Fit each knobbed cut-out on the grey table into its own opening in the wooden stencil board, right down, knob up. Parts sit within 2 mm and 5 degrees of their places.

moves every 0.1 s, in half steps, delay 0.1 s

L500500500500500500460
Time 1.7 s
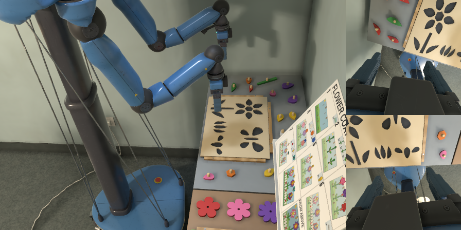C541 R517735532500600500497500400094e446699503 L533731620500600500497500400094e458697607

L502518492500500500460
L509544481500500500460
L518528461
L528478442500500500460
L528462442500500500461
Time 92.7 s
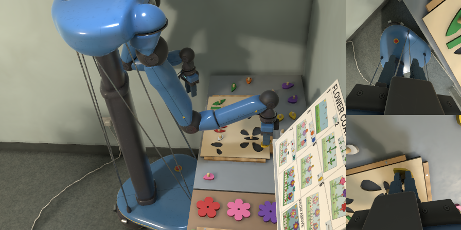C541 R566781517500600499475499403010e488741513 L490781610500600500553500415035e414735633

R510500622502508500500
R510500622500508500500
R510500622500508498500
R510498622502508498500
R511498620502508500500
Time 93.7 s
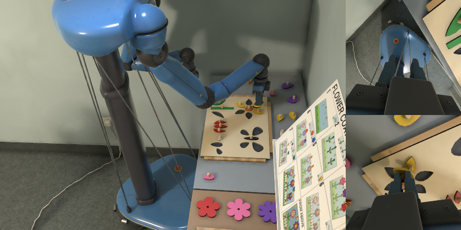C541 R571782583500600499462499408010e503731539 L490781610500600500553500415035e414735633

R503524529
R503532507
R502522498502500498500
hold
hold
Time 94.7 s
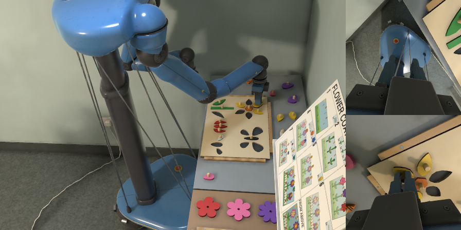C541 R571789588500600500460500408010e506728543 L490781610500600500553500415035e414735633

R500508500
R500508500
hold
R500502500
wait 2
R500502500500500500510
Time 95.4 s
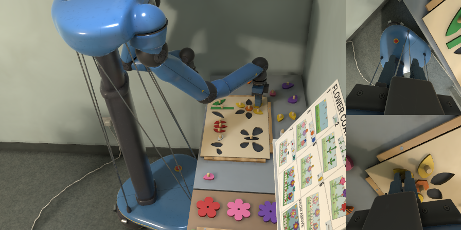C541 R571791588500600500460500408010e506728543 L490780610501600500553500415035e414735633

hold
hold
hold
hold
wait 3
R498476500
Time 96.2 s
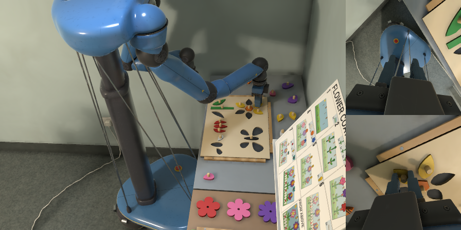C541 R571791588500600500460500408020e506728543 L490781610500600500553500415035e414735633

R505454497500500500514
R530456483
R557470468500498502500
R568496462500496502500
R566518463500496500500
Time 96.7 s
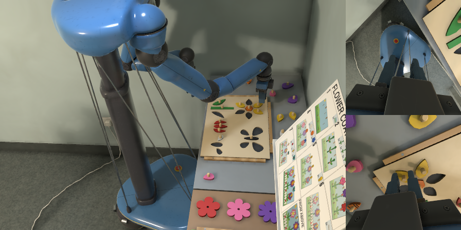C541 R578783585500600500461500408027e510726543 L489780610501600500553500415035e414735633

R539516479
R511502494
hold
hold
hold
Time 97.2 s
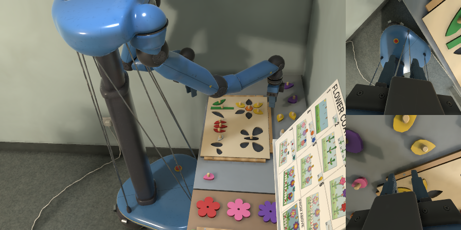C541 R587785580500600500462500407034e517721542 L490781610500600500553500415035e414735633

hold
B501501496
R500500500 B503502483
B505503466
B506505452
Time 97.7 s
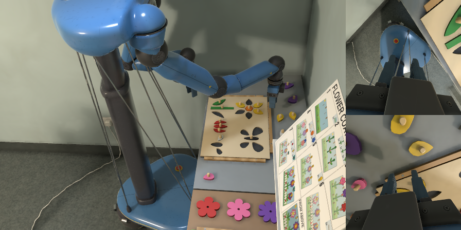C541 R587785577500600500460500408034e516721541 L491780609501600500551500414035e416735634

B508506443
B509506438
B508506441
B507505449
B505504462
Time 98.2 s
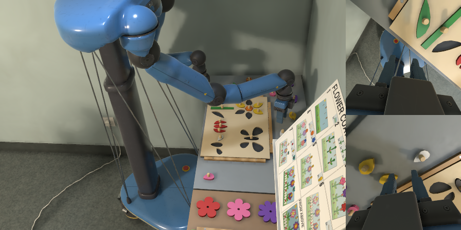C541 R591785548500600500442500419034e514721528 L504781600500600500532500405035e435735640

B503502479
hold
hold
hold
hold
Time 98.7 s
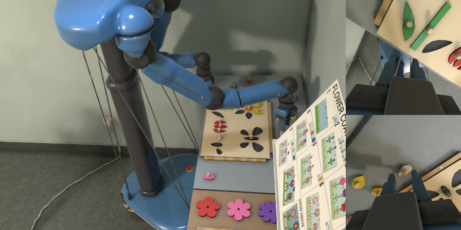C541 R590785538500600500436500423034e512721524 L507781596500600500525500403035e442735641

hold
R498514498500500500496
R494530499500500500488
R496532499
R498526498
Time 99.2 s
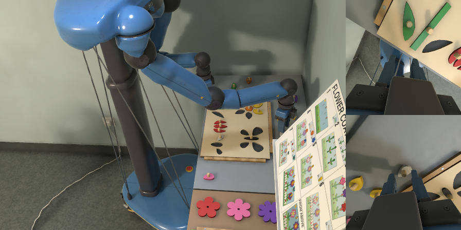C541 R590788538500600500436500423034e512721524 L507781597500600500525500403035e442735641

R500516500
hold
hold
R500498500500500500478
hold
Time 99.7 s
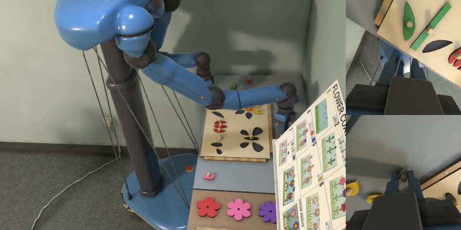C541 R590792538500600500436500423022e512721524 L507781597500600500525500403035e442735641

hold
hold
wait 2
R500478500
R496456499
R477448495500496500500
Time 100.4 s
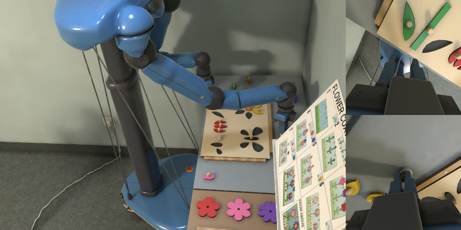C541 R590790538500600500436500423010e512721524 L507781597500600500525500403035e442735641

R454454488500490500500
R423472478500484500500
R397492471500480502500
R385502468500478502500
R383502467498478502500
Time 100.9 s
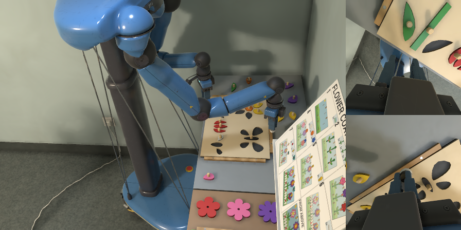C541 R574781534501600500445501417010e495733520 L507781597500600500525500403035e442735641

R383502467498478502500
R383502469500478502500
R383502469500476502500
R383502469500476502500
R383502469500478502500
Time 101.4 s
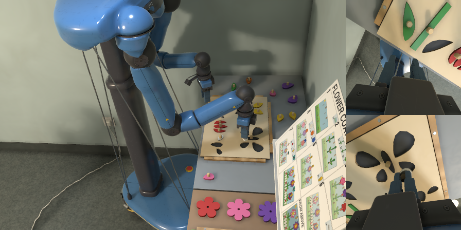C541 R542781525500600500464500407010e465744514 L507781597500600500525500403035e442735641

R387502468498478500500
R412508475498482500500
R444516485500490502500
R473526493500494502500
R492532497
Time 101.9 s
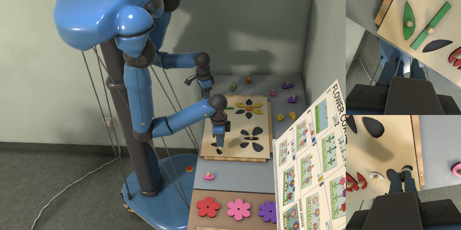C541 R516783518500600500481500402010e439744512 L507780597501600500525500403035e442735641

R500522498
hold
hold
hold
hold
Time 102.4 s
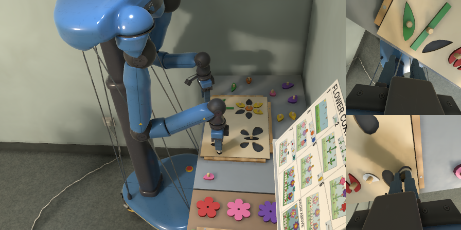C541 R515787517500600500482500402010e437743512 L507780597501600500525500403035e442735641

R500506500
R500514500
R500512500
R500508500
R500510500
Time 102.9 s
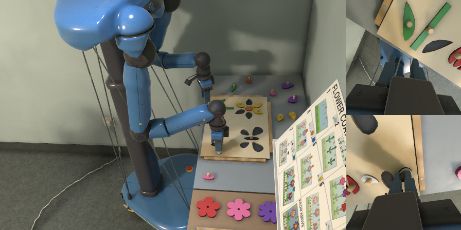C541 R515789517500600500482500402010e436743512 L507781597500600500525500403035e442735641

R500510500
hold
R500502500
hold
hold
R500500500500502500510
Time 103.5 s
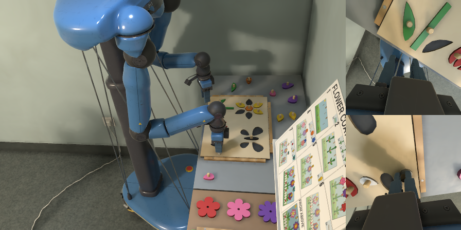C541 R515791517500600500482500402010e436743512 L507780597501600500525500403035e442735641

hold
hold
hold
hold
hold
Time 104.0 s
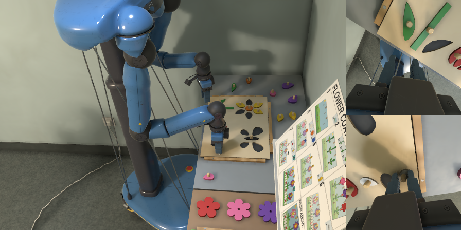C541 R515791517500600500481500402020e436743512 L507780597501600500525500403035e442735641

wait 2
R500478500
R500458498500500500514
R491458481
R483468460500498500500
R469482429
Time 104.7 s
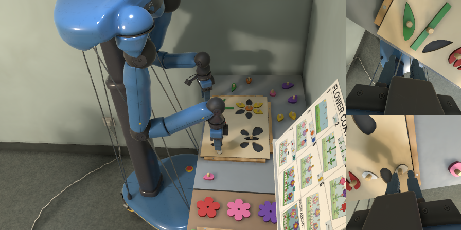C541 R514783514500600500481500402020e436743512 L507781597500600500525500403035e442735641

R457496405
R454502395
R455506399
R465514420498498500500
R477520447
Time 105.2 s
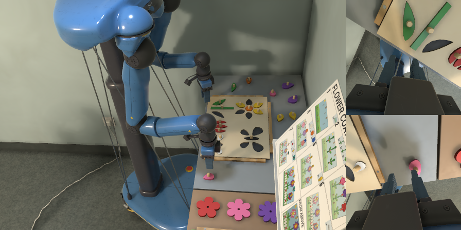C541 R502783489501600501482501402034e432742521 L507780597501600500525500403035e442735641

R488514473
hold
hold
R498500500
R500504500500500500496
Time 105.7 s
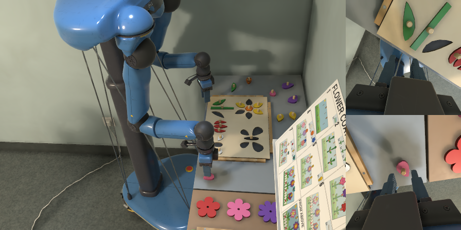C541 R500785484500600500483500401034e433742524 L507780597501600500525500403035e442735641

R502516500
R500526500500500500488
R500530500
R500528500
R500516500
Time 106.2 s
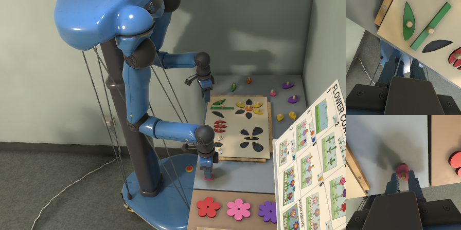C541 R501791484500600500483500401022e433742524 L507780597501600500525500403035e442735641

hold
hold
R500498500500500500478
hold
hold
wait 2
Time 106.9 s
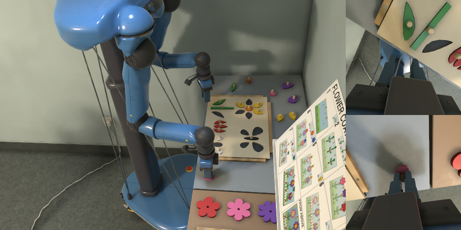C541 R500792484500600500483500401011e432742525 L507780597501600500525500403035e442735641

hold
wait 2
R500478500
R502456502500498500500
R507454511500490500500
R517462524500476502500
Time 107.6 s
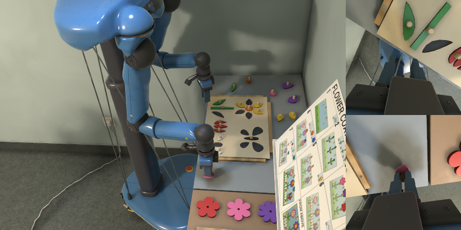C541 R501787484501600500483500401010e433742524 L507780597501600500525500403035e442735641

R531474540500458502500
R543484553500444500500
R548494558500438500500
R548500558502438500500
R548500558502436500500
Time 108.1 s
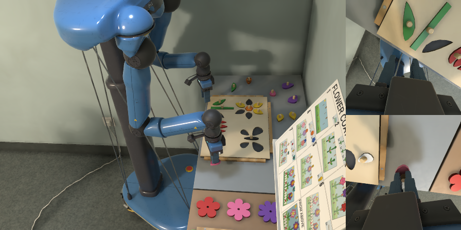C541 R510781495500600499525499403010e436743517 L507780597501600500525500403035e442735641

R548500558502436500500
R548500558502438500500
R546500559502438500500
R546500561502436500500
R548500560502436500500
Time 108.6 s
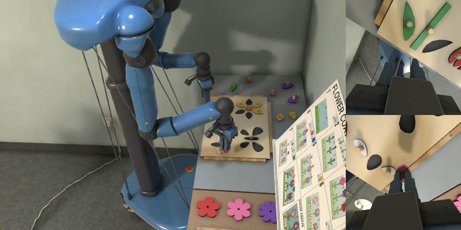C541 R523781512500600500576500435010e446744513 L507780597501600500525500403035e442735641

R548500558500438500500
R548498558500438498500
R548498558502438498500
R548500558502438500500
R548500558502438500500
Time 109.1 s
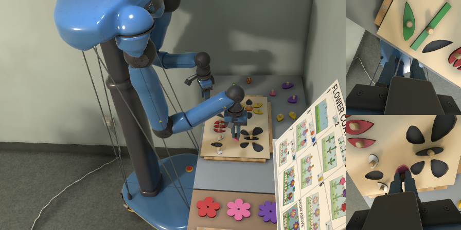C541 R536781528500600499600500491010e461744514 L507781597501600500525500403035e442735641

R546500557502440500500
R534504544500452500500
R522512529500470500500
R510524513502486498500
R502530502502496498500
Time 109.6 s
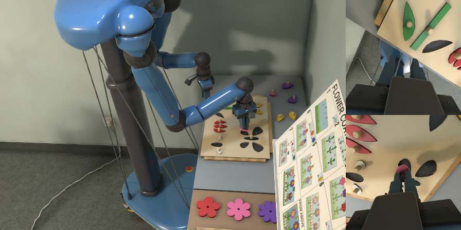C541 R547783542499600500592501539010e473742519 L507781597500600500525500403035e442735641

R500520500
hold
R500500500
hold
R500500500
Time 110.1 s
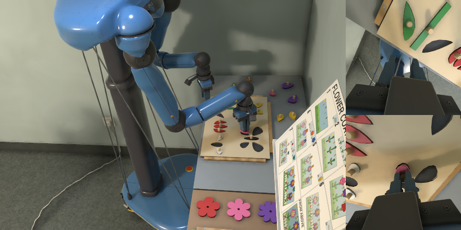C541 R547787542500600500591500540010e472742519 L507781597501600500525500403035e442735641

R500506500
R500512498
R500512498
R500510500
R500510500
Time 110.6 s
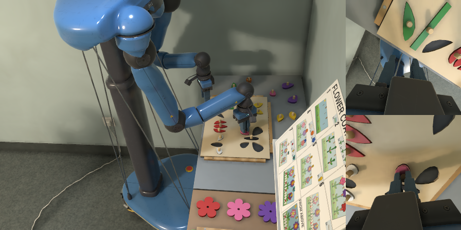C541 R547789542500600500592500540010e472742519 L507781597501600500525500403035e442735641

R500510500
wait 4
R500502500500500500510
hold
hold
hold
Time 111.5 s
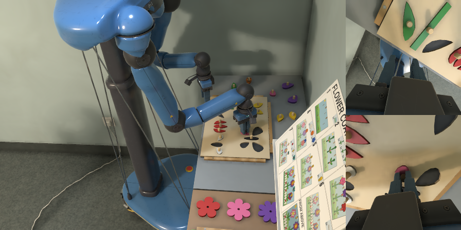C541 R547791542500600500592500540010e471742519 L507781597501600500525500403035e442735641

hold
hold
hold
hold
R500476500
R501456496500500500514
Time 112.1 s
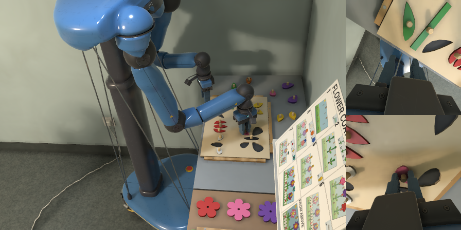C541 R547791542500600500592500540020e471742519 L507780597501600500525500403035e442735641

R510458481
R517468459
R529482428500502500500
R540494402498504500500
R544500391
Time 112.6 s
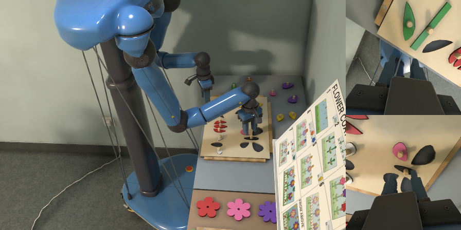C541 R552782530500600500592499539035e475742517 L507781597501600500525500403035e442735641

R544500389500502500500
R544500389500504500500
R544500391
R546500391498502500500
R546500389498502500500
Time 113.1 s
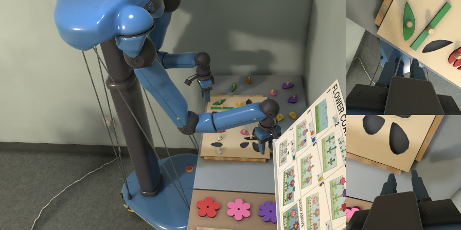C541 R565782499500600501593500537034e485738509 L507780597501600500525500403035e442735641

R544502389498504498500
R543504396
R534512419500502500500
R523518445
R511512472
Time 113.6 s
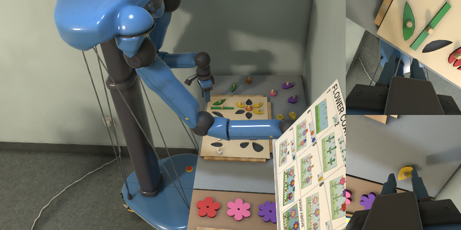C541 R575784473499600501594500535034e499730498 L507780596501600500525500403035e442735641

R503502494498500498500
hold
hold
R500516502500500500495
R500530502500500500487
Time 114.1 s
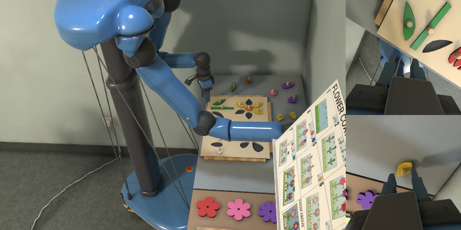C541 R576786471500600500594500535034e501729496 L507780597501600500525500403035e442735641

R500532502
R500526500
R500514500
R500504500
hold
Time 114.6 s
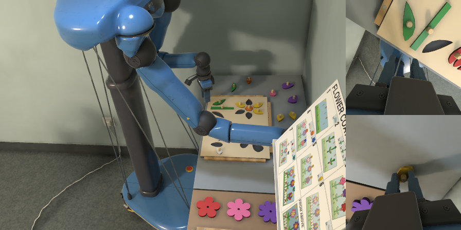C541 R576792471500600500594500535021e501729496 L507781597501600500525500403035e442735641

R498500500500500500478
hold
hold
hold
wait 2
R500478500
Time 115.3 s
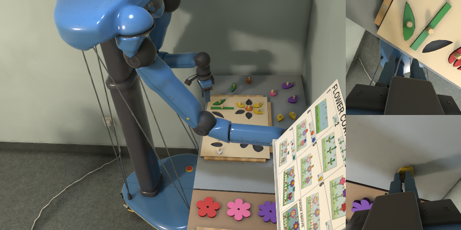C541 R576792471500600500594500535010e501729496 L507781597501600500525500403035e442735641

R501456504500502500500
R498448518500512500500
R495454539500526500500
R491472570500542500500
R488490594500556502500
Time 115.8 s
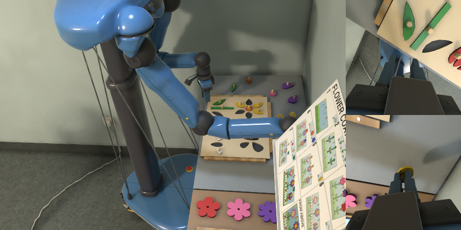C541 R576781477501600500598499520010e499730498 L507780596500600500525500403035e442735641

R487500603500564502500
R489502604500566500500
R489500602502564500500
R487500603502564500500
R487500603500564500500
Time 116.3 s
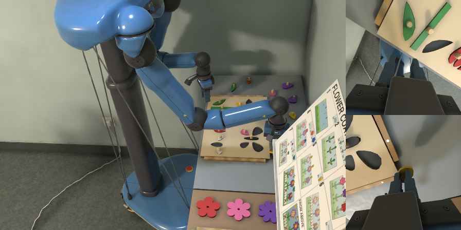C541 R572781506500600500592500461010e494734509 L507781597500600500525500403035e442735641

R487500603500564500500
R487500604502566500500
R487500604502566500500
R489500602502564500500
R489500602502564500500
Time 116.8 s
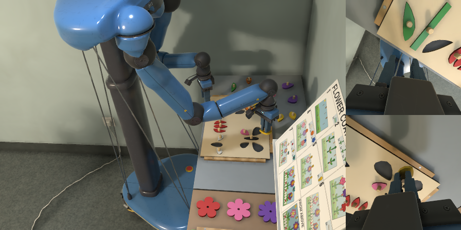C541 R569781535500600499552499414010e491736519 L507781597500600500525500403035e442735641

R487498603500566500500
R487498603500566500500
R487500603502564500500
R489500602502564500500
R489498604502566500500
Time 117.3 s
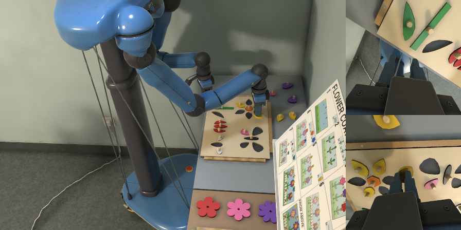C541 R565781564500600499492499400010e493733530 L507781597501600500525500403035e442735641

R487498604502566500500
R487498603500564500500
R488500598500562500500
R490506578502548500500
R492514549502532500500
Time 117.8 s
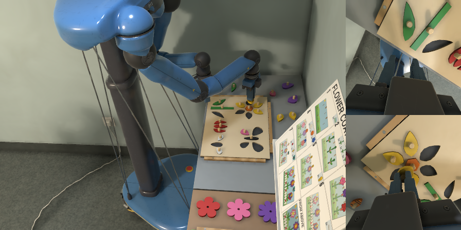C541 R562782592499600499437499422010e497726544 L507781597501600500525500403035e442735641

R497524523502518500500
R501530506
R500520500
hold
hold
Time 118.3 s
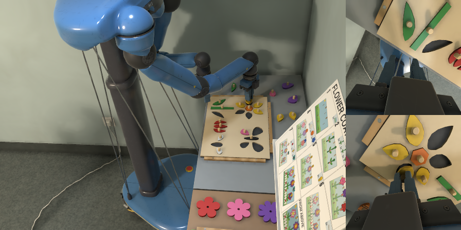C541 R561787596499600500429500430010e498724548 L507781596500600500525500403035e442735641

R502506500
R504514499
R502512500
R500508500
R500508500
